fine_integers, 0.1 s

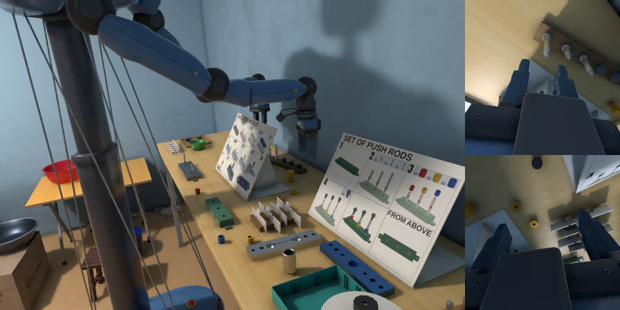R 621 61 198, 0 0 -100, 18 -98 0, 94. L 450 602 177, -1 0 -100, 81 -59 -1, 36. Base. Camera 496 -1072 573, -12 94 -31, 99 9 -10
62091,6052,19759,-31269,-2827,-24,9400,44966,60189,17724,-27994,-14206,210,3610,0,0,0

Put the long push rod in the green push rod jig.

62100,6080,19741,-31269,-2827,-15,9400,45884,59998,15280,-27890,-14414,49,3609,-7,-3,1
